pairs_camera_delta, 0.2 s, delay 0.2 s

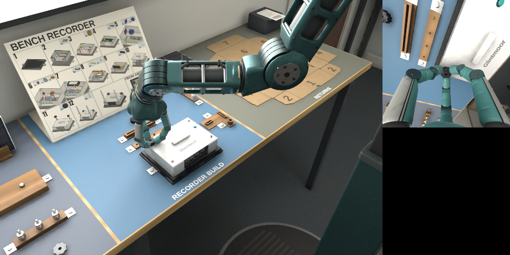R -111 32 913, 0 76 65, 56 53 -63, 17, tips 0 -17 152, 14 8 152, -14 8 152. Base. Camera 1486, 1 -76 -65

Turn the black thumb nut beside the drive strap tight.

position x=+0 y=+0 z=-1 rotation rx=+0.0 ry=+39.5 rz=+33.3 grip=-15 thumb thumb_x=+0 thumb_y=+23 thumb_z=-13 index index_x=-28 index_y=-16 index_z=-20 middle middle_x=+27 middle_y=-16 middle_z=-20 | base forward=+0 left=+0 turn_left=+0.0
